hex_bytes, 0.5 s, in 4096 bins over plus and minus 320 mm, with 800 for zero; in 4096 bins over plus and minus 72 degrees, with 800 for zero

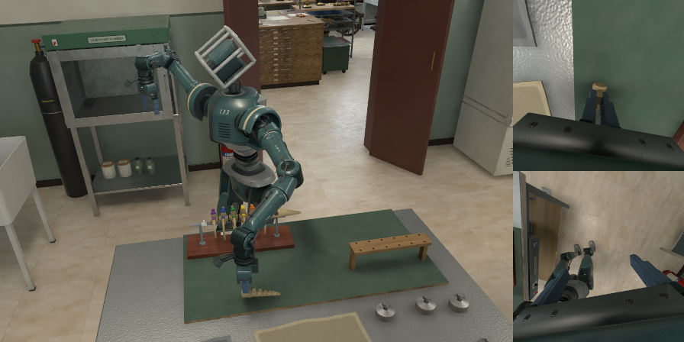R -512 665 1811, 0 100 0, -62 0 78, 110. L -70 1012 1014, 0 100 0, -1 0 100, 9. Base. Camera 1079, -2 49 87, 100 3 0

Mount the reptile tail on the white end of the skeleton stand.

8008008008008008000008ED95F5DA801800BEEFEE800800800
